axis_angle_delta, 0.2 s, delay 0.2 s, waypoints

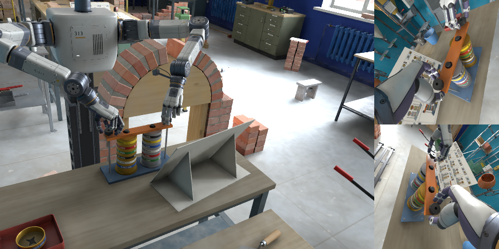R 540 -59 219, 0 0 -100, 42 91 0, 41, tips 15 19 124, 24 74 125, 6 75 126, -10 40 66, -21 39 60. L 540 200 218, 0 0 -100, -74 67 0, 41, tips 15 -19 124, 24 -74 125, 6 -75 125, -10 -40 66, -21 -39 59. Base. Camera 1554 -395 856, -72 50 -49, 52 85 10

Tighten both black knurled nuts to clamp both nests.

right position: 0.0 0.0 -0.1; rotation: 0.02 0.00 1.00 14.1; gripper: 4.1; thumb: 0.0 -0.1 0.0; index: 0.0 0.0 0.0; middle: 0.0 0.1 0.0; ring: 0.0 0.0 0.0; little: 0.0 0.0 -0.1
left position: 0.1 0.0 -0.1; rotation: 0.00 0.00 1.00 14.2; thumb: 0.0 0.0 0.0; index: 0.0 0.0 0.0; middle: 0.0 0.0 0.0; ring: 0.0 0.0 0.0; little: 0.0 0.0 0.0
base: 0.0 0.0 0.0
